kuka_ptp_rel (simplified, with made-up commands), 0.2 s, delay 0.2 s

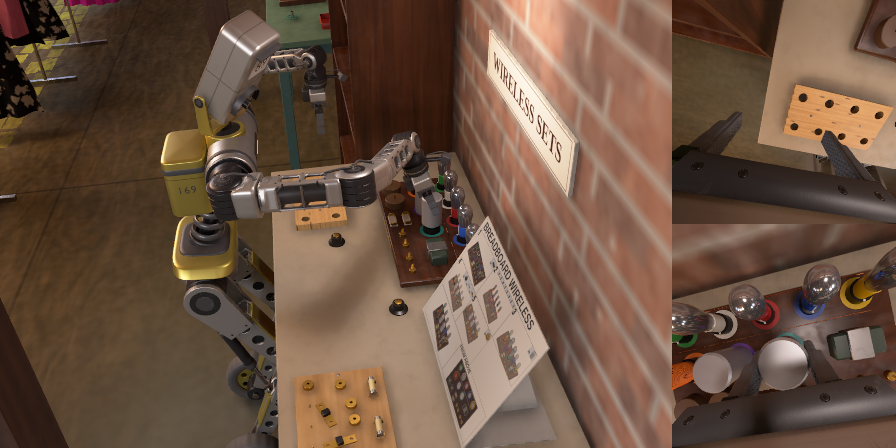R joints 95 14 -102 77 -101 72 -114, 566 -34 111, 34 0 -94, 0 -100 0, 54. L joints 108 93 -91 128 -80 104 -143, 290 370 192, 0 0 -100, 0 -100 0, 110. Torso joints 373. Base. Camera 241 -1636 1216, 3 82 -58, 99 -9 -7

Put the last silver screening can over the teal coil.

R: PTP_REL {A1 -0.47, A2 -0.07, A3 -0.23, A4 -0.13, A5 -0.39, A6 -0.42, A7 0.13}
R: GRIP(44.3)
